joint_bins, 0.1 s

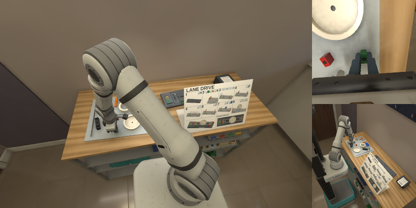R joints -44 42 115 0 24 135, 406 331 33, 0 0 -100, -100 2 0, 13. Torso joints 598. Base. Head -9 52. Camera -1 139 763, 61 -9 -78, -15 -99 0

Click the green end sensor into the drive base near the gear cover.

130 120 129 128 135 126 0 128 128 128 128 128 128
